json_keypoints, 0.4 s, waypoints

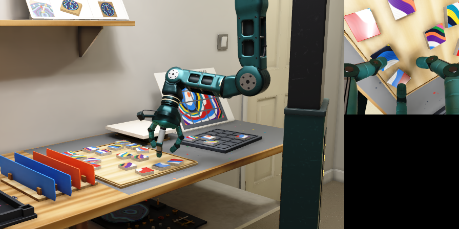R 347 7 71, 21 -13 -97, 14 -98 16, 57, tips 0 -37 153, 32 18 152, -32 18 152. Base. Camera -217 1375 479, 35 -92 -19, -93 -36 0
{"arm": {"points": [321.1, 22.7, 187.3, 341.2, 44.4, 64.8, 352.0, -30.6, 77.4], "thumb": [0.0, -36.8, 153.1], "index": [31.8, 18.4, 152.1], "middle": [-31.7, 18.3, 152.4]}, "base": [0.0, 0.0, 0.000]}

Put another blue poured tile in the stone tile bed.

{"arm": {"points": [327.8, 36.5, 174.8, 348.1, 64.4, 53.6, 357.9, -11.5, 62.3], "thumb": [0.0, -36.3, 153.0], "index": [32.0, 18.2, 152.1], "middle": [-32.2, 18.6, 152.4]}, "base": [0.1, 0.0, 0.000]}
